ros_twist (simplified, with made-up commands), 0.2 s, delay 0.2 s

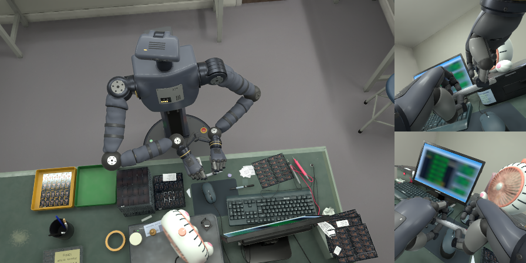R 471 90 906, 33 41 -85, 91 11 40, 13, tips 17 27 107, 17 67 108, 6 44 74, -10 40 66, -21 40 59. L 476 133 891, 82 -24 -52, -55 -7 -83, 1, tips 17 -34 106, 19 -56 108, 7 -44 63, -10 -42 56, -22 -42 51. Base. Camera 1017 -13 2531, -43 6 -90, 20 98 -3

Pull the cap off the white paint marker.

right_twist: {linear: {x: -0.001, y: -0.047, z: 0.006}, angular: {x: 0.38, y: -0.22, z: 0.17}}
right_gripper: {position: 0.012}
right_thumb: {thumb_x: 0.000, thumb_y: 0.000, thumb_z: 0.000}
right_index: {index_x: 0.000, index_y: 0.000, index_z: 0.000}
right_middle: {middle_x: 0.000, middle_y: 0.000, middle_z: 0.000}
right_ring: {ring_x: 0.000, ring_y: 0.000, ring_z: 0.000}
right_little: {little_x: 0.000, little_y: 0.000, little_z: 0.000}
left_twist: {linear: {x: 0.000, y: 0.000, z: 0.000}, angular: {x: 0.00, y: 0.00, z: 0.00}}
left_gripper: {position: 0.000}
left_thumb: {thumb_x: 0.000, thumb_y: 0.000, thumb_z: 0.000}
left_index: {index_x: 0.000, index_y: 0.000, index_z: 0.000}
left_middle: {middle_x: 0.000, middle_y: 0.000, middle_z: 0.000}
left_ring: {ring_x: 0.000, ring_y: 0.000, ring_z: 0.000}
left_little: {little_x: 0.000, little_y: 0.000, little_z: 0.000}
cmd_vel: {linear: {x: 0.000, y: 0.000}, angular: {z: 0.00}}
